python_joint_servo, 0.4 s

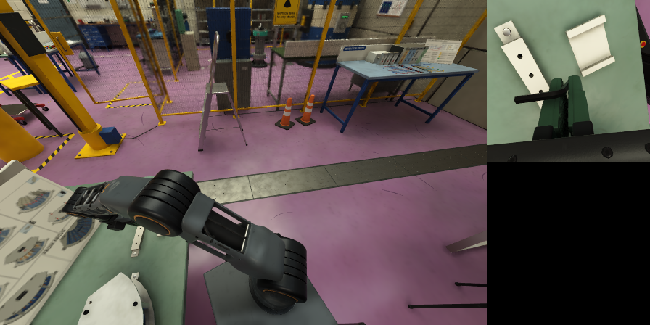R joints -49 45 74 -15 76 81, 434 355 96, 3 -34 -94, -45 -84 29, 5. Torso joints 494. Base. Camera 13 131 674, 63 -32 -71, -45 -89 0
arm.servo_j([-0.849, 0.782, 1.297, -0.257, 1.318, 1.405])
arm.gripper.move(0.005)
torso.move(0.494)
base.move(0.000, 0.000, 0.000)

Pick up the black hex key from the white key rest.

arm.servo_j([-0.968, 0.710, 1.489, -0.629, 0.981, 1.778])
arm.gripper.move(0.000)
base.move(0.000, 0.000, 0.001)
